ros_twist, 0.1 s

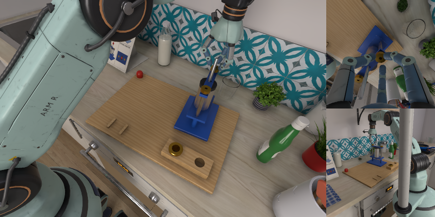R 590 -160 253, 0 -1 -100, 39 -92 1, 27, tips 0 -21 146, 19 6 145, -17 16 146. Base. Camera 72 -299 590, 54 36 -77, 60 -79 5

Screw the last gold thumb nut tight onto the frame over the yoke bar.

twist: {linear: {x: 0.030, y: 0.149, z: 0.066}, angular: {x: 0.00, y: -0.01, z: 0.26}}
gripper: {position: 0.057}
thumb: {thumb_x: 0.000, thumb_y: -0.063, thumb_z: -0.001}
index: {index_x: 0.061, index_y: 0.047, index_z: 0.004}
middle: {middle_x: -0.065, middle_y: 0.015, middle_z: -0.001}
cmd_vel: {linear: {x: 0.000, y: 0.000}, angular: {z: 0.00}}
